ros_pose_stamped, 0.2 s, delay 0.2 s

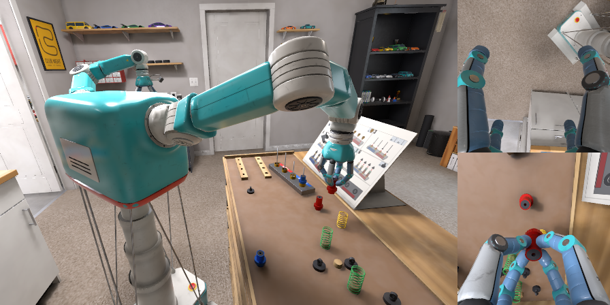R 290 -623 999, -1 0 -100, -18 -98 0, 14, tips 0 -13 122, 13 0 122, 0 14 122, -14 0 122. L 368 328 1179, -1 0 -100, 0 -100 0, 126, tips 0 73 123, 73 0 123, 0 -73 123, -73 0 123. Base. Camera -344 -677 1327, 77 52 -37, 55 -83 -4
right_pose: {position: {x: 0.2905, y: -0.6228, z: 0.9991}, orientation: {x: -0.996, y: 0.092, z: 0.004, w: 0.000}}
right_gripper: {position: 0.0139}
right_thumb: {thumb_x: 0.0000, thumb_y: -0.0134, thumb_z: 0.1223}
right_index: {index_x: 0.0132, index_y: 0.0000, index_z: 0.1220}
right_middle: {middle_x: 0.0000, middle_y: 0.0139, middle_z: 0.1222}
right_ring: {ring_x: -0.0140, ring_y: 0.0000, ring_z: 0.1219}
left_pose: {position: {x: 0.3677, y: 0.3280, z: 1.1795}, orientation: {x: 1.000, y: 0.000, z: -0.006, w: 0.001}}
left_gripper: {position: 0.1261}
left_thumb: {thumb_x: 0.0000, thumb_y: 0.0727, thumb_z: 0.1231}
left_index: {index_x: 0.0728, index_y: 0.0000, index_z: 0.1231}
left_middle: {middle_x: 0.0000, middle_y: -0.0728, middle_z: 0.1231}
left_ring: {ring_x: -0.0728, ring_y: 0.0000, ring_z: 0.1231}
base: {forward: 0.0000, left: 0.0000, turn_left: 0.000}

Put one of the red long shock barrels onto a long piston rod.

right_pose: {position: {x: 0.3591, y: -0.5455, z: 1.0149}, orientation: {x: -0.992, y: -0.124, z: 0.004, w: -0.001}}
right_gripper: {position: 0.0000}
right_thumb: {thumb_x: 0.0000, thumb_y: -0.0030, thumb_z: 0.1169}
right_index: {index_x: -0.0019, index_y: 0.0000, index_z: 0.1137}
right_middle: {middle_x: 0.0000, middle_y: -0.0013, middle_z: 0.1141}
right_ring: {ring_x: -0.0002, ring_y: 0.0000, ring_z: 0.1141}
left_pose: {position: {x: 0.3678, y: 0.3281, z: 1.1794}, orientation: {x: 1.000, y: 0.000, z: -0.006, w: 0.001}}
base: {forward: 0.0001, left: 0.0000, turn_left: 0.000}
